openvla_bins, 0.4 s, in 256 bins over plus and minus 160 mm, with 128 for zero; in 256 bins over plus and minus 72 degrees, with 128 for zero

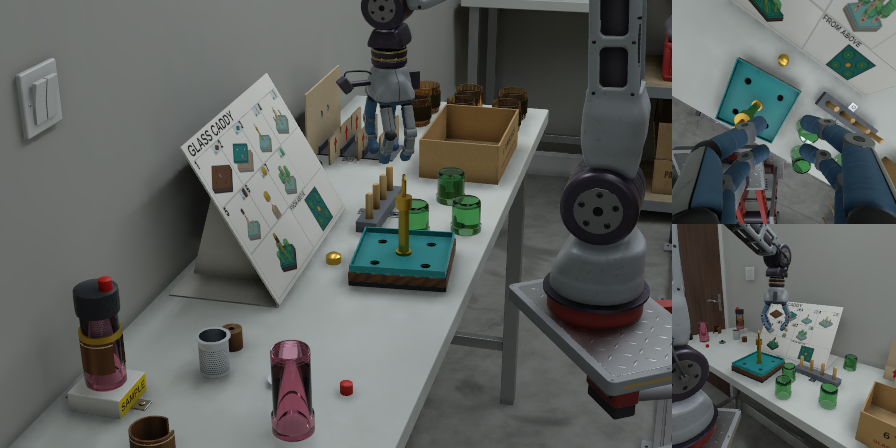R 91 -128 1914, 2 92 40, -31 -37 87, 36, tips 19 -26 146, 18 26 146, -18 26 146, -18 -25 146. Base. Camera 1672, -2 -92 -40

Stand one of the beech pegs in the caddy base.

120 133 149 126 69 102 74 128 128 128 128 128 128 128 128 128 128 128 128 128 128 128
